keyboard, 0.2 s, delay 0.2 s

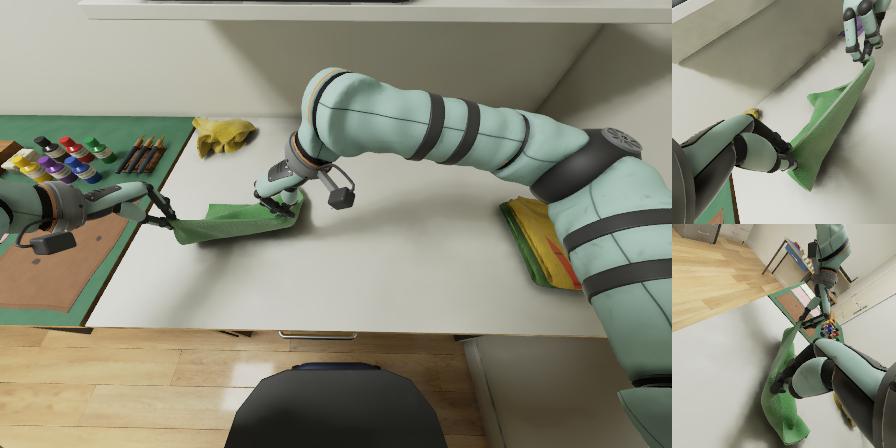R -88 317 219, 0 100 0, -100 0 2, 0, tips 7 43 101, 16 26 97, 3 48 107. L -297 338 218, 25 97 1, -26 7 -96, 0, tips 12 -34 106, 19 -43 106, 3 -42 106. Base. Head 0 41. Camera 1221, 0 85 53, 100 0 0

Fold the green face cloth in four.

-
